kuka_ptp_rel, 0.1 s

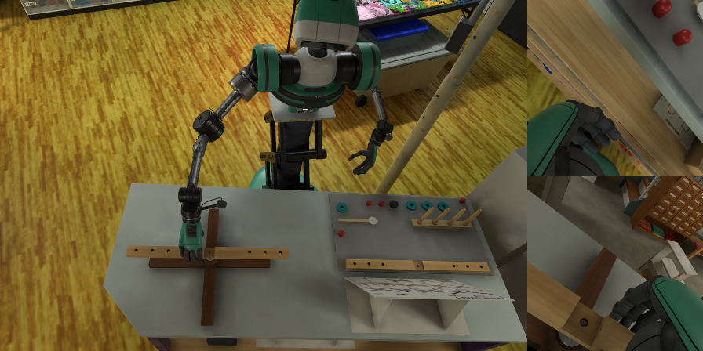R joints 45 49 -21 60 54 -58 -3, 611 -504 943, 3 4 -100, 99 -13 3, 29, tips 14 26 124, 20 70 125, 3 71 125, -13 71 122, -28 67 109. L joints -55 26 22 134 67 -53 62, 238 215 860, 12 -90 -41, -58 -40 71, 56, tips 15 -11 124, 21 -82 125, 4 -83 125, -12 -82 121, -28 -85 109. Torso joints 324. Base. Camera 1117 -448 2077, -57 16 -80, 16 98 8

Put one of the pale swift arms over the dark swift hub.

R: PTP_REL {A1 -0.17, A2 -0.37, A3 -0.05, A4 -0.71, A5 -0.02, A6 0.67, A7 -0.41}
R: GRIP(14.6)
L: GRIP(55.9)
